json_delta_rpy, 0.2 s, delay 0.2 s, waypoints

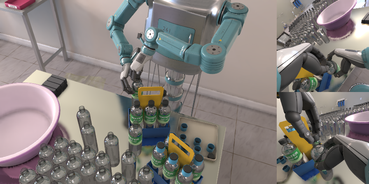R 364 -67 151, 11 81 -58, 99 -14 -1, 51, tips 15 14 124, 21 80 125, 4 80 126. L 365 -66 232, -14 -9 -99, -99 10 13, 20, tips 15 -29 124, 21 -64 125, 3 -64 125. Base. Camera 1123 385 1003, -61 -36 -71, -52 85 2

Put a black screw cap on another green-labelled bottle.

{"right": {"position": {"x": 0.0, "y": -0.1, "z": 0.3}, "rotation": {"roll": -0.2, "pitch": -0.3, "yaw": -0.6}, "grip": 0.39, "thumb": {"thumb_x": 1.5, "thumb_y": 23.0, "thumb_z": -4.0}, "index": {"index_x": -0.3, "index_y": -14.7, "index_z": -2.1}, "middle": {"middle_x": 0.3, "middle_y": -8.8, "middle_z": -2.4}}, "left": {"position": {"x": -1.1, "y": -1.1, "z": -8.0}, "rotation": {"roll": 4.8, "pitch": -8.1, "yaw": -0.3}, "grip": 0.06, "thumb": {"thumb_x": 2.0, "thumb_y": -19.4, "thumb_z": -6.3}, "index": {"index_x": -0.2, "index_y": 13.4, "index_z": -4.3}, "middle": {"middle_x": 0.7, "middle_y": 7.5, "middle_z": -2.8}}, "base": {"forward": 0.1, "left": -0.2, "turn_left": 0.0}}
